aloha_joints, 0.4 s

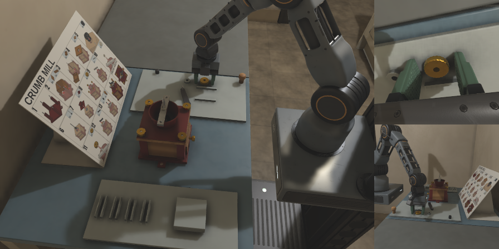R joints 34 35 108 0 37 56, 426 -249 24, 0 0 -100, -100 0 0, 50. Torso joints 520. Base. Camera 399 614 782, 7 -64 -77, -99 -12 2
[0.597, 0.616, 1.879, -0.002, 0.645, 0.971, 0.53, 0.520, 0.000, 0.000, 0.000]

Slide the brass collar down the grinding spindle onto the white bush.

[0.597, 0.616, 1.879, -0.002, 0.645, 0.971, 0.07, 0.520, 0.000, 0.000, 0.000]
